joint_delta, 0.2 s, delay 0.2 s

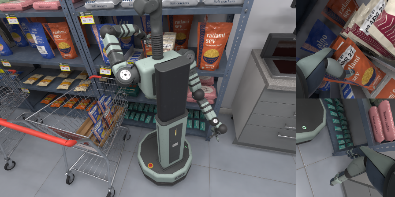R joints -16 12 8 44 16 84 28, -214 -355 490, -19 -13 -97, 94 -30 -15, 81, tips 13 -10 103, 18 89 104, 3 90 105, -11 90 102. L joints 132 3 66 93 28 -2 -36, 497 -158 1065, 16 -20 -97, -61 75 -26, 27, tips 13 -19 104, 18 -59 105, 3 -59 105, -11 -59 102. Torso joints 681. Base. Camera -704 392 1631, 69 -28 -67, -44 -89 -8

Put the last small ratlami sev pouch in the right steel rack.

R500500500499500500500500 L526509512522515539538511t500505500i500494500m500494500r500494500 B500500500
